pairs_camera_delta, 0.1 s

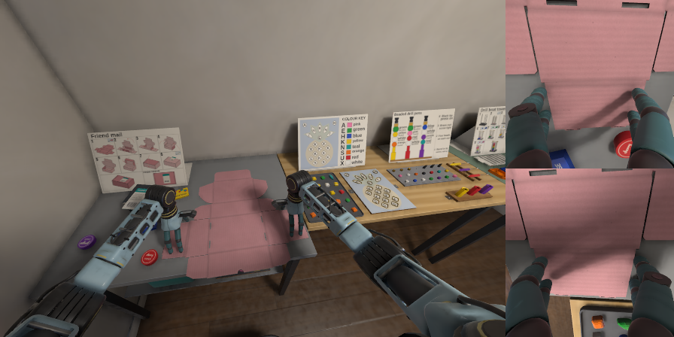R 165 221 730, 1 80 60, -14 -59 79, 112, tips 19 -66 131, 19 68 130, -19 67 130, -19 -66 131. L -296 264 680, 1 80 60, 13 60 -79, 112, tips 19 66 131, 19 -67 131, -19 -67 131, -19 66 131. Base. Camera 1444, 0 -75 -66

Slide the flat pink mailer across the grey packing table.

R: position x=+9 y=+41 z=-48 rotation rx=-0.7 ry=+0.0 rz=+0.0 thumb thumb_x=+0 thumb_y=+0 thumb_z=+0 index index_x=+0 index_y=-1 index_z=+1 middle middle_x=+0 middle_y=+0 middle_z=+0 ring ring_x=+0 ring_y=+0 ring_z=+0 | L: position x=+8 y=+41 z=-49 rotation rx=-0.8 ry=-0.3 rz=-0.4 thumb thumb_x=+0 thumb_y=+0 thumb_z=+0 index index_x=+0 index_y=+1 index_z=+0 middle middle_x=+0 middle_y=+1 middle_z=+0 ring ring_x=+0 ring_y=+0 ring_z=+0 | base forward=+0 left=+0 turn_left=+0.0
